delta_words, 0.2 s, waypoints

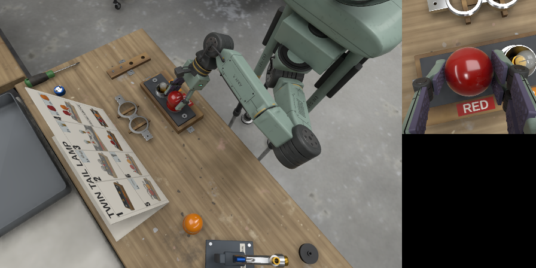R 0 767 488, -48 85 -24, -44 0 90, 55. Camera 1714, 10 90 42, 99 -11 0

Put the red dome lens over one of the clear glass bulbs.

R down 13 close 11
